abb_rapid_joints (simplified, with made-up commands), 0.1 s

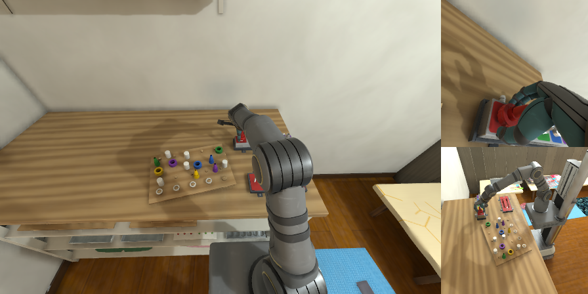R joints -20 27 -12 87 -25 39 53, 594 42 64, -2 0 -100, 89 -46 -2, 38, tips 13 13 104, 20 63 105, 6 64 105. Torso joints 450. Base. Camera 20 157 584, 70 -2 -72, -3 -100 0
MoveAbsJ [-19.5,27.1,-12.3,87.4,-25.1,39.3,53.0], v10, fine, tool0;
g_MoveTo 38.3;
Set_thumb [13.4,12.6,103.8];
Set_index [19.9,63.2,105.0];
Set_middle [5.9,63.7,105.0];
Set_torso [449.9];
Set_base [0.0,0.0,0.0];

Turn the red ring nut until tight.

MoveAbsJ [9.0,24.8,13.6,91.1,-3.4,28.5,-4.1], v1500, fine, tool0;
g_MoveTo 38.5;
Set_thumb [12.6,13.1,104.1];
Set_index [19.9,64.3,105.2];
Set_middle [5.9,64.0,105.3];
Set_base [0.1,0.0,0.0];
